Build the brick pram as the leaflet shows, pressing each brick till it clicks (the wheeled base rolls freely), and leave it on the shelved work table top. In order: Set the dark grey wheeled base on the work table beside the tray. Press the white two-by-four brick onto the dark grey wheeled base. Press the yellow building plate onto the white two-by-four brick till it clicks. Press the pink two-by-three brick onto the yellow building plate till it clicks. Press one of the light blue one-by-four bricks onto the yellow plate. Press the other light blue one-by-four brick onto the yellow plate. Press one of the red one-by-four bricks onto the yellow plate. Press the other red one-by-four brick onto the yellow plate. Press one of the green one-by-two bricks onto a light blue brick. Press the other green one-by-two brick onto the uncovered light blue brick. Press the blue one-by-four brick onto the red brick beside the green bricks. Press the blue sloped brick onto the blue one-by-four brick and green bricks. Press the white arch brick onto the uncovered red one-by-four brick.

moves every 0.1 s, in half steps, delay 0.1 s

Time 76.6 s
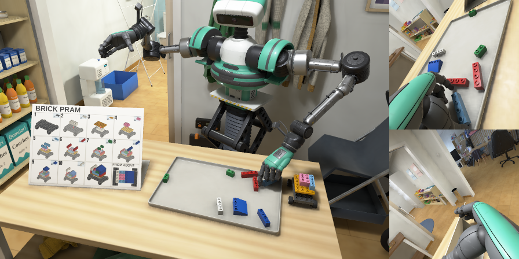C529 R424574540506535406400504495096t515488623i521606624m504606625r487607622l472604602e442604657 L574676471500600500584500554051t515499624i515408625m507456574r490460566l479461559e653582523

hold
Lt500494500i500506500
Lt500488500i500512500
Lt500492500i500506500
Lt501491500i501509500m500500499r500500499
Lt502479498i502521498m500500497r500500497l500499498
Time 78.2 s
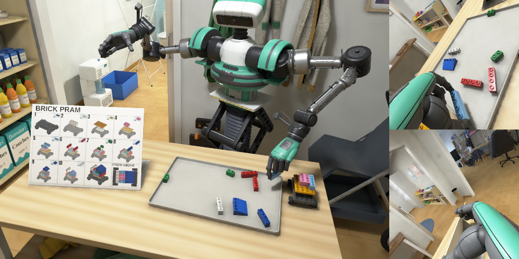C529 R424574540506535406400504495096t515488623i521606624m504606625r487607622l472604602e442604657 L579663467500600500570500571038t515489625i515417625m507456564r490459557l478460552e656577531

L535466472500460500500r500499499l500499499
L534466474500460500500i502526496
L534466474500460500500t501471495i502529495r500499499
L535472475501462499500t502469494i503532494r500499499
L537478474501462499500t502468494i503533493
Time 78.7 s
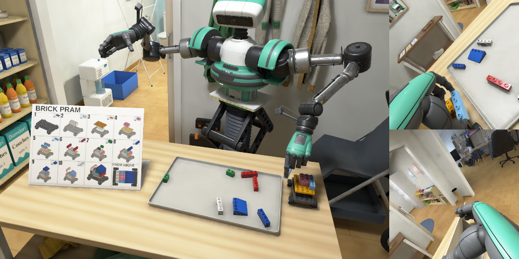C529 R424574540506535406400504495096t515488623i521606624m504606625r487607622l472604602e442604657 L588655461499600500543500590038t514489624i515417625m507455563r490458556l478458551e658575534

L528496477500468500500
L516522488500480500500
L507536495
L501532499499498499500
L500520500
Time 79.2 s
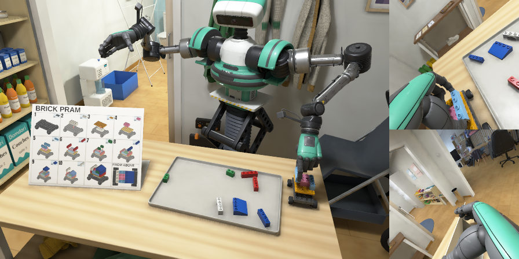C529 R424574540506535406400504495096t515488623i521606624m504606625r487607622l472604602e442604657 L594657457500600500522500598038t514489624i515417625m507455563r490457556l478458551e658576533

hold
hold
hold
L503502503501498501500i503532493
L507506504500496503500
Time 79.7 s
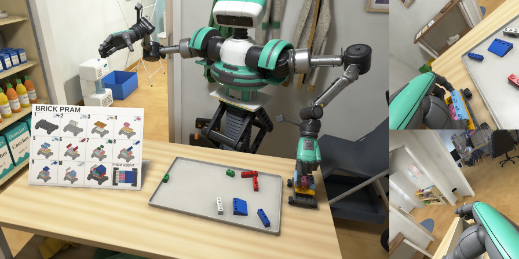C529 R424574540506535406400504495096t515488623i521606624m504606625r487607622l472604602e442604657 L594659457500600500522500598038t514489624i515417625m507455563r490457556l478458551e657577533

L507508504
L504506501
L500506500
L500508500t503469494i504531494
L500506500
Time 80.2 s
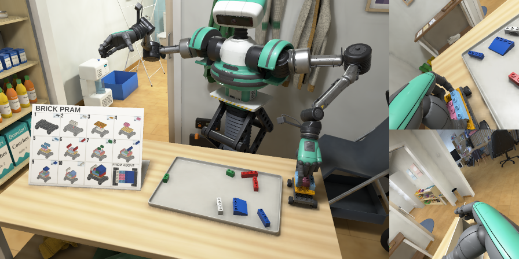C529 R424574540506535406400504495096t515488623i521606624m504606625r487607622l472604602e442604657 L595661457499600500520501598038t514489624i514417625m507455563r490457556l478458551e658577533

hold
hold
Lt502468494i503533493
hold
hold
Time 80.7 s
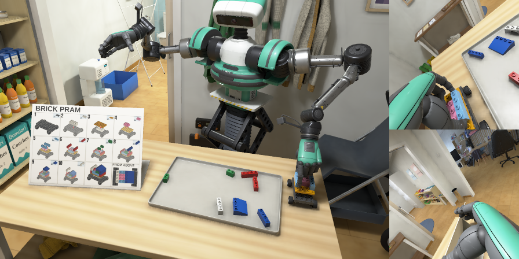C529 R424574540506535406400504495096t515488623i521606624m504606625r487607622l472604602e442604657 L595662457499600499520501598038t515489625i516417626m507455563r490457556l478458551e657577533

L500506500
L500512500
L500516500
L501520501
L500524500
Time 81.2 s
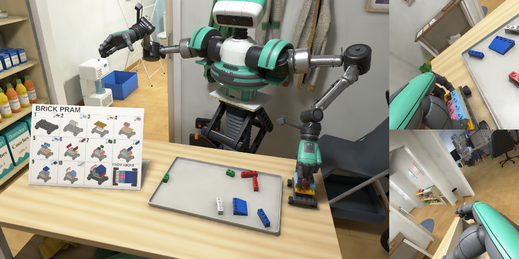C529 R424574540506535406400504495096t515488623i521606624m504606625r487607622l472604602e442604657 L595663457499600499520501598038t515489624i516417626m507455563r490457556l478458551e657577532

L500526500
L501526501t502467493
hold
L501520501t503466493i503534492
L501510501
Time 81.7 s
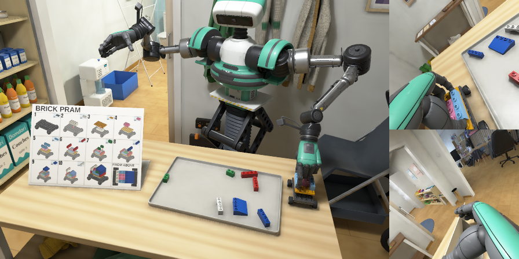C529 R424574540506535406400504495096t515488623i521606624m504606625r487607622l472604602e442604657 L595663457498600498520502598038t514489624i516417625m507455563r490457556l478458551e657577532

L501508501
Lt503468494i503532494
Lt502470494i502530494
hold
Lt502471495i502529495
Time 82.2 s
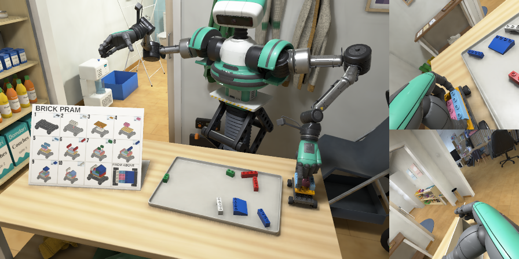C529 R424574540506535406400504495096t515488623i521606624m504606625r487607622l472604602e442605657 L595663457499600499520501598038t515489624i515417625m507455563r490457556l478458551e657577532

Li503528495
Lt503472495
Lt502472495
hold
L500502500e503508500
L500496500t502471495
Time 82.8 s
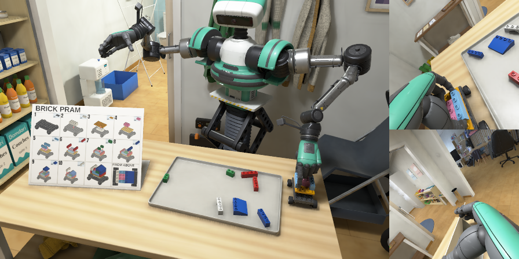C529 R424574540506535406400504495096t515488623i521606624m504606625r487607622l472604602e442604657 L595663457499600499520501598038t515490624i516417625m507455563r490457556l478458551e658577532

L500488500
L500484500
L500486500t502470494i502529494
L500492500
hold
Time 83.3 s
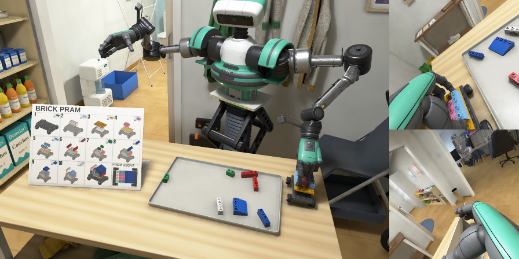C529 R424574540506535406400504495096t515488623i521606624m504606625r487607622l472604602e442604657 L595660457499600500520501598038t515489624i516417625m507455563r490457556l478458551e658577533

hold
hold
Lt502471495i502528495
hold
L499500501t502472495
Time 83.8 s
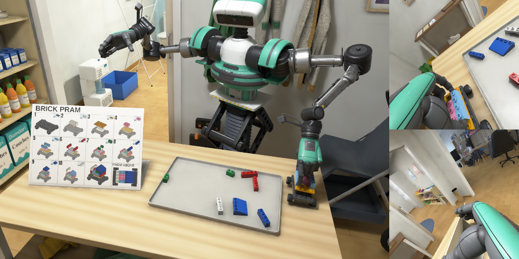C529 R424574540506535406400504495096t515488623i521606624m504606625r487607622l472604602e442604657 L595660457499600500520501598038t515490624i515417625m507455563r490457556l478458551e658577533

L499502501500500497500t502473496i503527496
L499506501498500493500
L499508501497500492500
L499508501497500492500t502471495i502529494
L499506501497500492500t502468494i502531493
